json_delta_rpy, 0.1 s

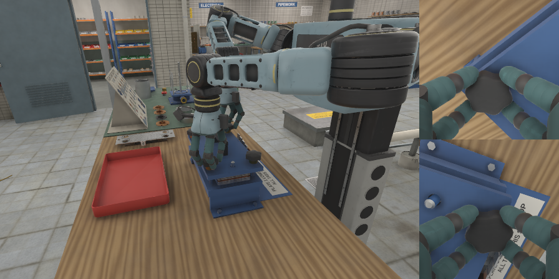R 349 -109 992, -1 0 -100, -94 -33 1, 17, tips 20 -17 129, 19 17 130, -19 18 130, -19 -19 130. L 471 107 992, 0 1 -100, -64 -77 -1, 17, tips 19 16 129, 19 -17 130, -19 -19 131, -19 19 131. Base. Camera 603 631 1291, -23 -88 -41, -96 26 -3

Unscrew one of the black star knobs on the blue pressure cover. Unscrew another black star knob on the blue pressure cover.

{"right": {"position": {"x": -0.9, "y": 0.1, "z": 0.1}, "rotation": {"roll": 0.4, "pitch": 0.1, "yaw": 12.4}, "grip": 0.02}, "left": {"rotation": {"roll": 0.1, "pitch": 0.0, "yaw": 12.5}, "grip": 0.02}}
